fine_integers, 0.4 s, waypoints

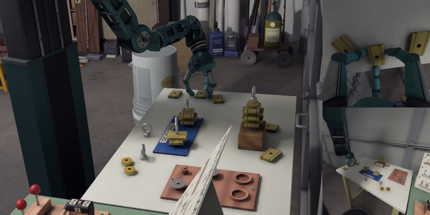R 261 391 15, -1 0 -100, -89 45 1, 56, tips 0 -36 152, 32 18 153, -31 18 152. Base. Camera 904 -974 647, -47 78 -42, 87 50 -5
26149,39071,1537,16414,-26723,-59,5605,0,-3633,15248,3162,1825,15251,-3129,1807,15236,0,0,0

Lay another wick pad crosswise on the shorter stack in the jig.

26166,39057,1461,16412,-26718,-34,4118,0,-2768,15248,2479,1362,15250,-2481,1464,15235,2,0,-3
